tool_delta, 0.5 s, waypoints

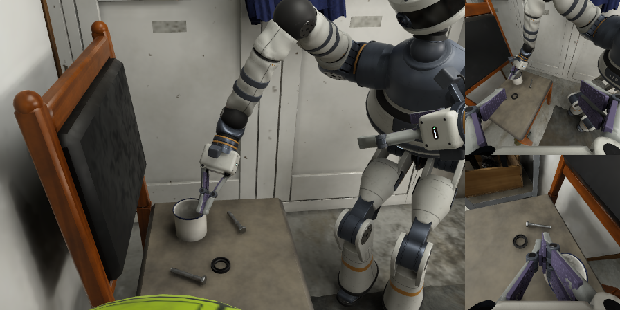R -68 584 764, -31 75 -59, -94 -13 33, 0. L 265 314 616, -45 48 75, 86 2 51, 120. Camera 1187, 0 50 87, 100 0 0

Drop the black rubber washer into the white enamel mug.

R496443561502501498540 L500500500
